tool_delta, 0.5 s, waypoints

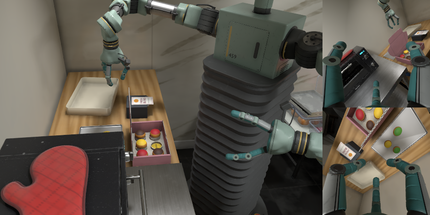R -188 555 1063, -2 99 11, -95 2 -32, 57, tips 0 -37 146, 31 18 147, -32 18 147. L 225 482 631, -90 7 42, 43 4 90, 142, tips 0 82 147, 71 -41 147, -71 -41 147. Base. Camera 870, 1 55 84, 100 -3 0

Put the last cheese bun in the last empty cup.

R541557700483507516499t500500501i500499500m500499500 L500500500500500500500 B500500500
